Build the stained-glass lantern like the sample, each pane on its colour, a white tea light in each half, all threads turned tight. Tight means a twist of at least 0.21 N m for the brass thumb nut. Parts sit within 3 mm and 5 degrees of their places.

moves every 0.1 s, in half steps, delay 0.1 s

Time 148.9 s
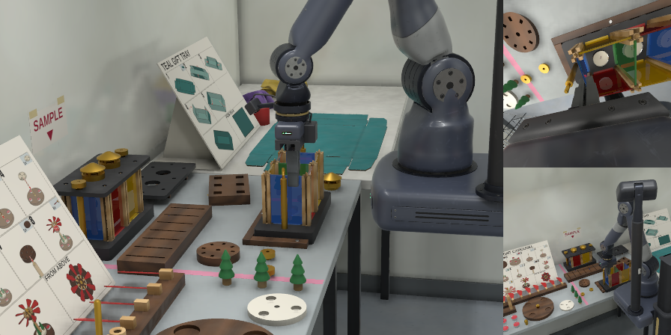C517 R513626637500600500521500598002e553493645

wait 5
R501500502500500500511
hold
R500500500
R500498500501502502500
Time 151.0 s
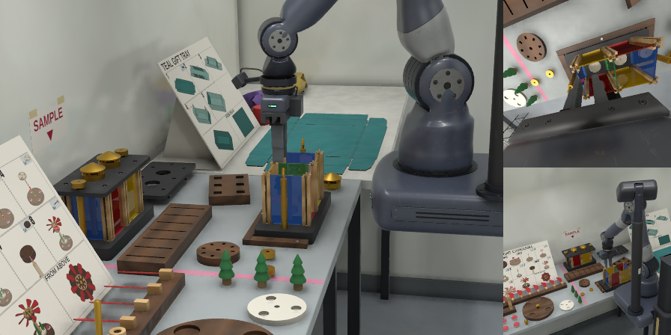C517 R504614646499600500522500598026e560491649

R409510594500498500524
R409520594
R409526594502500499517
R411532592
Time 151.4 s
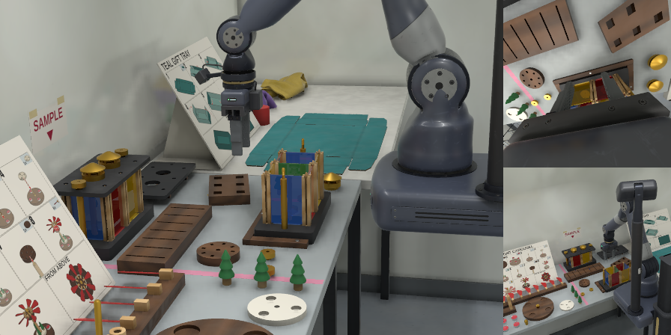C517 R485616666500600499521501598059e545496656

R411538592
R411540592501498502500
R412542591
R412546591
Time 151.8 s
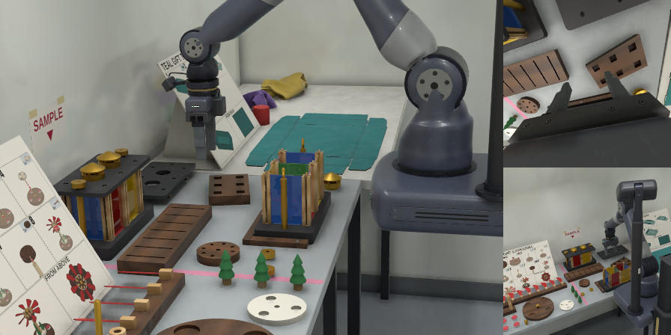C517 R466624686500600499521500598066e528508667

R412548591
R413548586
R416548583
R429544572
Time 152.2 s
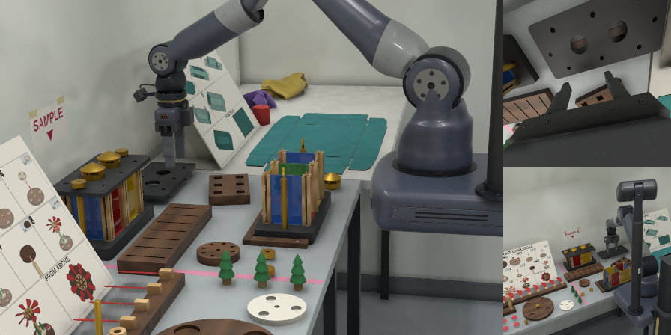C517 R447634706501600499521500598066e514526679

R445538557
R466524534
R484512515
hold
